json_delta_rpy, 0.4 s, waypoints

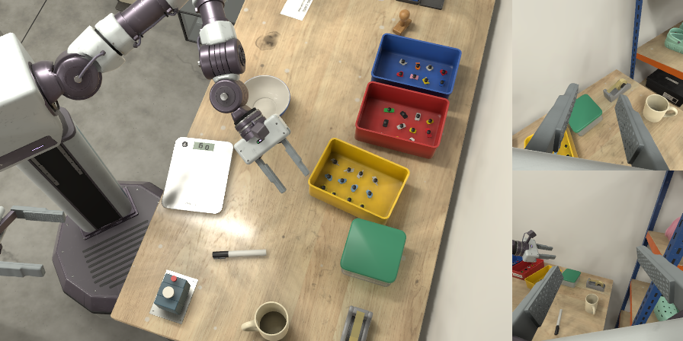R 482 66 1457, 51 86 -8, 82 -45 36, 104. L 499 525 1245, 90 20 -39, 4 -92 -38, 50. Camera 947 311 2401, -40 12 -91, 44 89 -8

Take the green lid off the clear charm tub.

{"right": {"position": {"x": -0.1, "y": -0.1, "z": 0.2}, "rotation": {"roll": 0.1, "pitch": -0.1, "yaw": 0.0}}, "left": {"position": {"x": 53.2, "y": 57.5, "z": -114.5}, "rotation": {"roll": 23.6, "pitch": 9.7, "yaw": 5.0}, "grip": 0.33}}
